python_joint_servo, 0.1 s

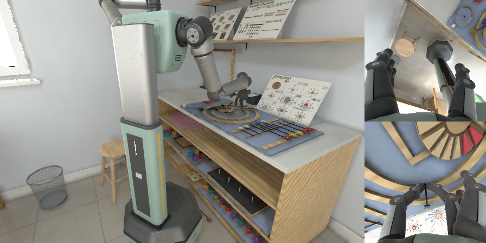R joints 19 5 18 83 -52 -91 -5, 592 -340 854, 21 -6 -98, 77 63 12, 0, tips 0 -9 145, 23 78 145, 0 8 146, -23 77 145. L joints 162 52 -139 121 -84 39 -127, 410 330 1265, 0 0 -100, 0 -100 0, 126, tips 0 76 145, 23 -74 147, 0 -74 147, -23 -74 147. Torso joints 837. Base. Camera -782 -695 1308, 77 50 -38, 54 -84 -2
right.servo_j([0.338, 0.093, 0.317, 1.450, -0.913, -1.587, -0.094])
right.gripper.move(0.000)
right.move_thumb(0.000, -0.009, 0.145)
right.move_index(0.023, 0.078, 0.145)
right.move_middle(0.000, 0.008, 0.146)
right.move_ring(-0.023, 0.077, 0.145)
left.servo_j([2.821, 0.908, -2.423, 2.115, -1.462, 0.682, -2.213])
left.gripper.move(0.126)
left.move_thumb(0.000, 0.076, 0.145)
left.move_index(0.023, -0.074, 0.147)
left.move_middle(0.000, -0.074, 0.147)
left.move_ring(-0.023, -0.074, 0.147)
torso.move(0.837)
base.move(0.000, 0.000, 0.000)

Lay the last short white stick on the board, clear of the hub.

right.servo_j([0.339, 0.094, 0.314, 1.449, -0.911, -1.587, -0.092])
right.move_thumb(0.000, -0.003, 0.142)
right.move_index(0.023, 0.079, 0.145)
right.move_middle(0.000, -0.002, 0.142)
right.move_ring(-0.023, 0.078, 0.145)
